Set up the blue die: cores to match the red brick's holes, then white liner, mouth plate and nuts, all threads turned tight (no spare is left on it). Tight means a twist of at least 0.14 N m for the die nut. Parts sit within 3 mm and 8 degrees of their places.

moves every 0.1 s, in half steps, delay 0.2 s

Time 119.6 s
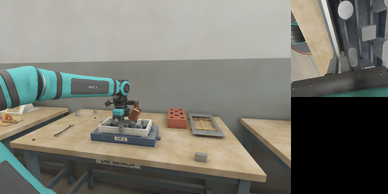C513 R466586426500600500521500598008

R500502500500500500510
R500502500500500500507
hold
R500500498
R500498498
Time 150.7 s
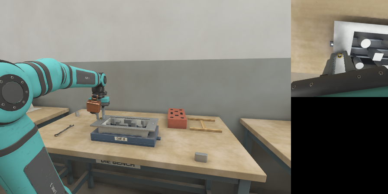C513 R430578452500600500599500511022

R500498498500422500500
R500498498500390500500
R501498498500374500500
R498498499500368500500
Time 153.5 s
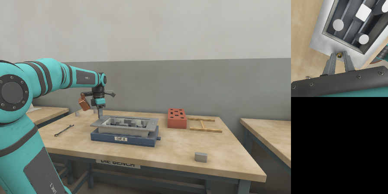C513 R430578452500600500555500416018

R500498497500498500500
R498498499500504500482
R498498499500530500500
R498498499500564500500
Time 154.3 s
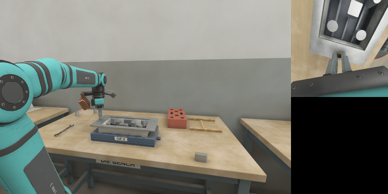C513 R430578452500600500512500401012

R500498498500632500500
R499498498500632500500
R499498498500632500500
R499498498500632500500
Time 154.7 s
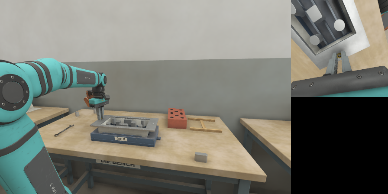C513 R430578452500600500429500430012

R500498497500632500500
R499498497501632498500
R499498498501632498500
R498498498500632498500
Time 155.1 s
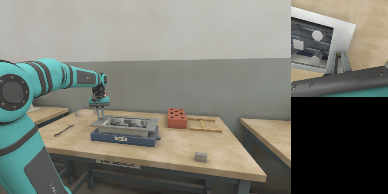C513 R430578452500600500400500504012

R500498498500632500500
R499498498500632500500
R499498498500632500500
R499498499500632500500
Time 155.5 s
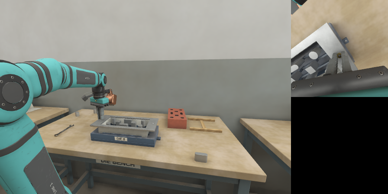C513 R431578452500600500427500569012

R500498497500632500500
R499498497500632500500
R498498498498632500500
R498498498498632500500
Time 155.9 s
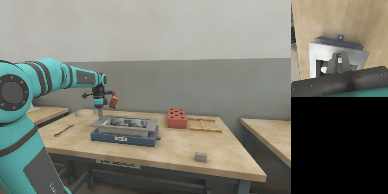C513 R431579452500600500500500600012

R498498498498630502500
R499498498501630502500
R499498498500632500500
R499498499500632500500
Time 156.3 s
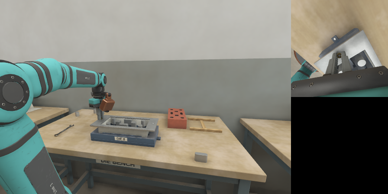C513 R431579452500600500572500569012

R498498499500600500500
R498498499500556500500
hold
hold
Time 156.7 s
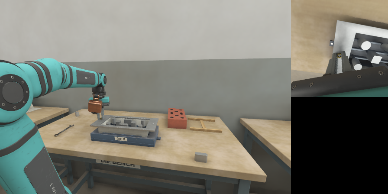C513 R431579452500600500599500511012

hold
R498498498500498500510
hold
hold
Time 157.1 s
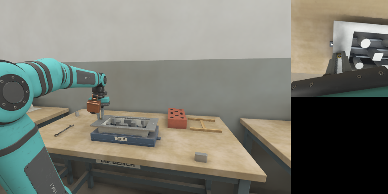C513 R430579452500600500599500510020

R500498498502472502500
R500498498500434502500
R500498498500396500500
R501498498500376500500
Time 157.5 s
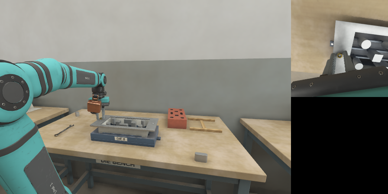C513 R430579452500600500597500526022

R499498497500368500500
R500498497500366500500
R499498499501366499500
R499498498502366499500
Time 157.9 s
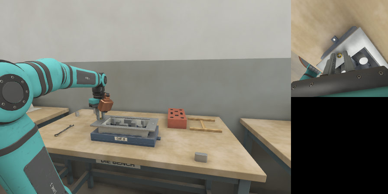C513 R430579452500600499550501586022

R499498498500366500500
R500498498500366500500
R500498498500366502500
R501498498502366501500
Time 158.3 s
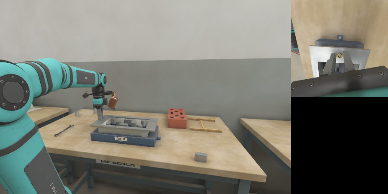C513 R430579452500600499461501592022

R501498498502366501500
R500498497500366500500
R499498498500366500500
R499498498500364500500
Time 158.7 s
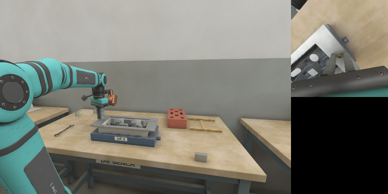C513 R430579452500600500410500543022

R500498498500364502500
R500498498500366502500
R500498498500366500500
R501498498500366500500
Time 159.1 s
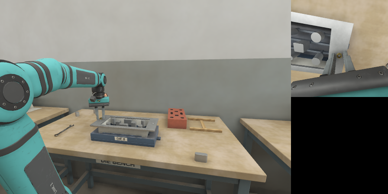C513 R430579452500600500408500462022

R499498497500366500500
R499498499501366501500
R499498498501366502500
R500498500500366500500
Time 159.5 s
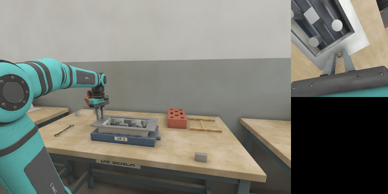C513 R430579452500600500466500406022

R500498500500366500500
R500498500500388500500
R501498498500424500496
R499498497500460500500
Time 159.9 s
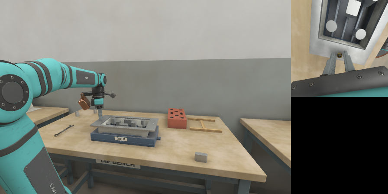C513 R430579452500600500544500410022

R499498497500484500482
R500498497500516500500
R500498497500554500500
R499498497500590500500
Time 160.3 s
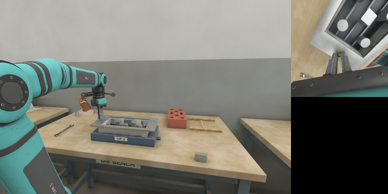C513 R430579452500600500557500418012

R499498497500614500500
R499498497500626500500
R500498498500630500500
R500498498500632500500
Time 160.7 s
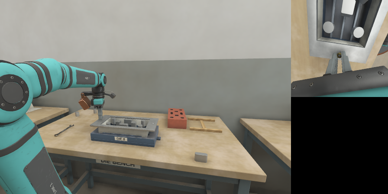C513 R430579452500600500488500401012

R500498498500632500500
R499498498500632500500
R499498498500632500500
R500498497500632500500
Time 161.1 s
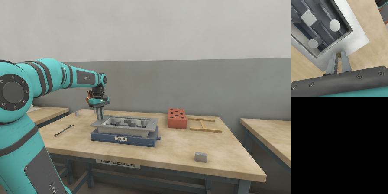C513 R430579452500600500426500433012

R499498497500632500500
R499498497500632500500
R498498498500632500500
R500498498500632498500
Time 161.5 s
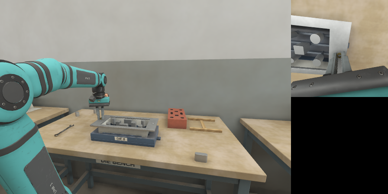C513 R430579452500600500400500508012

R499498498499632498500
R499498498500632500500
R499498498500632500500
R498498499500632500500
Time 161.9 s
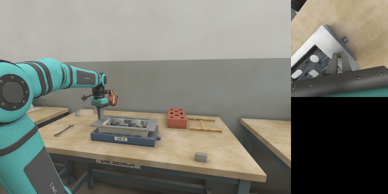C513 R431579452500600500438500578012

R499498497500632500500
R499498498500632500500
R498498498500632500500
R498498498498632500500
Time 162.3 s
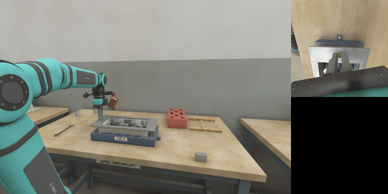C513 R431579452500600500514500599012

R499498498498632501500
R499498498498632501500
R499498499500632500500
R498498499500610500500
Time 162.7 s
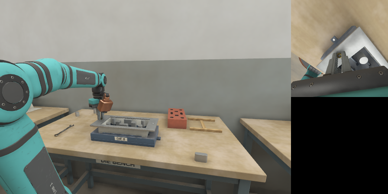C513 R431579452500600500582500557012

R498498499500568500500
hold
hold
hold
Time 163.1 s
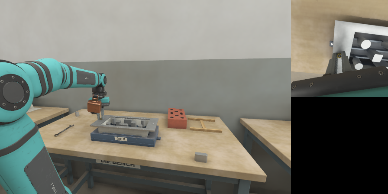C513 R431579452500600500599500511012

R498498498502500500510
hold
R500498498500496500500
R500498498500464500500
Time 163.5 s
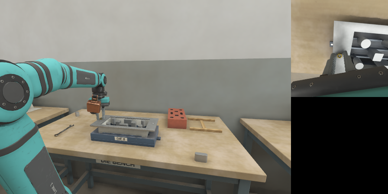C513 R430579452500600500599500510022

R500498500500426500500
R498498498500392500500
R499498498500374500500
R499498497500368500500
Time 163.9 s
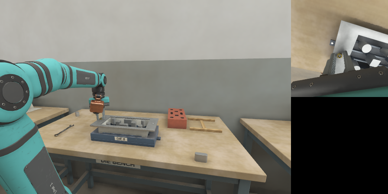C513 R430579452500600500589500545022

R500498497500366500500
R500498497500366500500
R499498498500366500500
R499498498500366500500
